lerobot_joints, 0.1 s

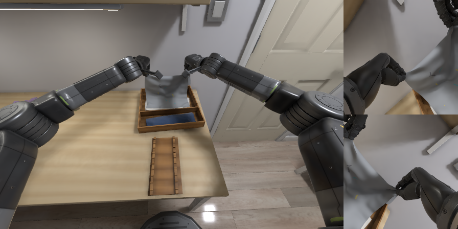R joints 99 30 -85 72 42 -36 41, 779 -125 188, 54 5 -84, 78 34 52, 0, tips 15 38 125, 22 50 125, 3 48 126, -13 47 122, -28 49 109. L joints 95 25 -78 77 27 -53 52, 761 92 192, 54 4 -84, -82 21 -52, 0, tips 14 -39 124, 21 -47 124, 4 -50 126, -12 -47 122, -28 -49 109. Torso joints 175. Base. Head -3 36. Camera 170 -5 496, 69 -4 -72, -5 -100 1
{"right_j1.pos": 99.2, "right_j2.pos": 29.8, "right_j3.pos": -85.2, "right_j4.pos": 71.5, "right_j5.pos": 42.0, "right_j6.pos": -35.8, "right_j7.pos": 40.8, "right_grip.pos": 0, "right_thumb_x.pos": 14.9, "right_thumb_y.pos": 37.7, "right_thumb_z.pos": 125.1, "right_index_x.pos": 21.9, "right_index_y.pos": 50.0, "right_index_z.pos": 125.4, "right_middle_x.pos": 3.3, "right_middle_y.pos": 47.7, "right_middle_z.pos": 125.7, "right_ring_x.pos": -12.5, "right_ring_y.pos": 46.8, "right_ring_z.pos": 121.5, "right_little_x.pos": -27.8, "right_little_y.pos": 48.8, "right_little_z.pos": 109.4, "left_j1.pos": 95.2, "left_j2.pos": 24.7, "left_j3.pos": -78.4, "left_j4.pos": 76.9, "left_j5.pos": 27.0, "left_j6.pos": -53.2, "left_j7.pos": 52.5, "left_grip.pos": 0, "left_thumb_x.pos": 14.5, "left_thumb_y.pos": -38.6, "left_thumb_z.pos": 124.5, "left_index_x.pos": 21.0, "left_index_y.pos": -46.7, "left_index_z.pos": 124.4, "left_middle_x.pos": 4.1, "left_middle_y.pos": -49.7, "left_middle_z.pos": 126.2, "left_ring_x.pos": -12.3, "left_ring_y.pos": -46.9, "left_ring_z.pos": 121.8, "left_little_x.pos": -27.9, "left_little_y.pos": -49.4, "left_little_z.pos": 109.1, "t1.pos": 174.8, "forward.pos": 0.0, "left.pos": 0.0, "turn_left.pos": 0.0, "pan.pos": -3.0, "tilt.pos": 36.1}

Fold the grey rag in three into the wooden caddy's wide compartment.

{"right_j1.pos": 98.8, "right_j2.pos": 27.7, "right_j3.pos": -85.9, "right_j4.pos": 67.3, "right_j5.pos": 43.8, "right_j6.pos": -34.5, "right_j7.pos": 38.7, "right_grip.pos": 0, "right_thumb_x.pos": 15.7, "right_thumb_y.pos": 51.4, "right_thumb_z.pos": 120.6, "right_index_x.pos": 20.7, "right_index_y.pos": 43.2, "right_index_z.pos": 123.0, "right_middle_x.pos": 4.5, "right_middle_y.pos": 44.3, "right_middle_z.pos": 124.3, "right_ring_x.pos": -12.5, "right_ring_y.pos": 46.8, "right_ring_z.pos": 121.5, "right_little_x.pos": -28.0, "right_little_y.pos": 48.9, "right_little_z.pos": 109.3, "left_j1.pos": 94.7, "left_j2.pos": 23.2, "left_j3.pos": -78.6, "left_j4.pos": 72.8, "left_j5.pos": 28.1, "left_j6.pos": -51.1, "left_j7.pos": 50.9, "left_grip.pos": 0, "left_thumb_x.pos": 15.8, "left_thumb_y.pos": -49.7, "left_thumb_z.pos": 121.5, "left_index_x.pos": 20.2, "left_index_y.pos": -41.2, "left_index_z.pos": 122.6, "left_middle_x.pos": 4.5, "left_middle_y.pos": -45.2, "left_middle_z.pos": 124.0, "left_ring_x.pos": -12.4, "left_ring_y.pos": -46.8, "left_ring_z.pos": 121.8, "left_little_x.pos": -27.7, "left_little_y.pos": -50.2, "left_little_z.pos": 109.1, "t1.pos": 174.8, "forward.pos": -0.1, "left.pos": 0.2, "turn_left.pos": 0.0, "pan.pos": -3.0, "tilt.pos": 36.1}
